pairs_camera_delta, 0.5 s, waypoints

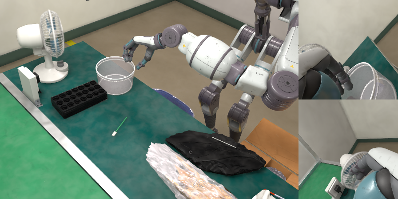R -197 -423 1278, -30 94 -19, -88 -19 44, 119, tips 21 -14 152, 30 130 154, 6 130 155. L -67 -166 1401, -45 73 51, 69 65 -32, 36, tips 21 -30 153, 30 -86 155, 5 -87 154. Camera 961, 6 -75 -66

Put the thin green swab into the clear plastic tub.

R: position x=+0 y=+0 z=+0 | L: position x=+0 y=+0 z=+0 rotation rx=+0.0 ry=+0.1 rz=+0.0 grip=+20 thumb thumb_x=+0 thumb_y=+25 thumb_z=+2 index index_x=-5 index_y=-29 index_z=+2 middle middle_x=+2 middle_y=+27 middle_z=-30
